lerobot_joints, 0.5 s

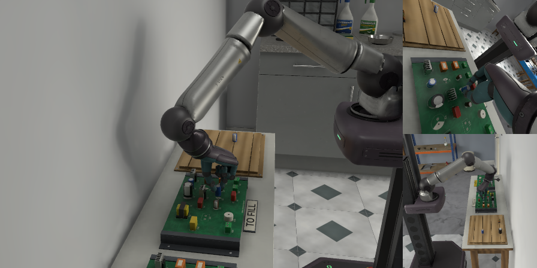R joints -12 64 34 73 148 -94 8, 459 205 51, -4 -2 -100, -72 -70 4, 3, tips 16 34 124, 16 59 125, 7 45 63, -10 43 56, -22 42 51. Torso joints 642. Base. Camera 347 1111 586, 15 -91 -39, -99 -17 -1
{"j1.pos": -12.4, "j2.pos": 63.8, "j3.pos": 34.4, "j4.pos": 72.8, "j5.pos": 148.2, "j6.pos": -93.5, "j7.pos": 7.6, "grip.pos": 3, "thumb_x.pos": 16.4, "thumb_y.pos": 33.9, "thumb_z.pos": 124.4, "index_x.pos": 15.7, "index_y.pos": 58.9, "index_z.pos": 125.4, "middle_x.pos": 6.8, "middle_y.pos": 45.1, "middle_z.pos": 62.8, "ring_x.pos": -10.0, "ring_y.pos": 43.0, "ring_z.pos": 56.2, "little_x.pos": -21.9, "little_y.pos": 42.2, "little_z.pos": 51.0, "t1.pos": 642.1, "forward.pos": 0.0, "left.pos": 0.0, "turn_left.pos": 0.0}

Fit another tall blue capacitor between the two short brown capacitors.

{"j1.pos": -12.5, "j2.pos": 64.3, "j3.pos": 34.2, "j4.pos": 73.3, "j5.pos": 147.2, "j6.pos": -92.2, "j7.pos": 7.2, "grip.pos": 0, "thumb_x.pos": 17.0, "thumb_y.pos": 49.0, "thumb_z.pos": 119.4, "index_x.pos": 18.3, "index_y.pos": 43.1, "index_z.pos": 119.5, "middle_x.pos": 6.8, "middle_y.pos": 44.7, "middle_z.pos": 62.7, "ring_x.pos": -10.1, "ring_y.pos": 42.8, "ring_z.pos": 55.9, "little_x.pos": -21.6, "little_y.pos": 42.3, "little_z.pos": 51.1, "t1.pos": 642.1, "forward.pos": 0.0, "left.pos": 0.0, "turn_left.pos": 0.0}
